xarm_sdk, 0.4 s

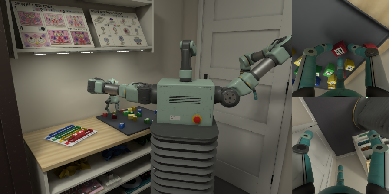R 347 -362 238, 0 0 -100, 0 100 0, 142, tips 0 -82 147, 71 41 147, -71 41 147. L 433 551 47, 0 0 -100, -29 96 0, 45, tips 0 30 147, 27 -15 147, -27 -16 147. Base. Camera -1050 -6 584, 95 19 -25, 20 -98 -1
right.set_servo_cartesian([346.8, -362.2, 237.9, 179.9, -0.1, -180.0])
right.set_gripper_position(850)
right.move_thumb(0.0, -81.8, 146.7)
right.move_index(70.7, 40.8, 146.7)
right.move_middle(-70.7, 40.8, 146.7)
left.set_servo_cartesian([432.9, 550.9, 46.6, 179.9, 0.1, -163.0])
left.set_gripper_position(272)
left.move_thumb(0.0, 30.4, 146.8)
left.move_index(26.7, -15.1, 146.8)
left.move_middle(-26.9, -15.6, 146.5)
base.move(0.0, 0.0, 0.0)

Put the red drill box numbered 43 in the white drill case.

right.set_servo_cartesian([346.9, -362.3, 237.9, 179.9, -0.1, -180.0])
left.set_servo_cartesian([433.4, 550.9, 33.3, 179.9, 0.1, -163.0])
left.set_gripper_position(138)
left.move_thumb(0.0, 17.9, 144.4)
left.move_index(13.8, -7.6, 143.5)
left.move_middle(-14.8, -8.1, 143.7)
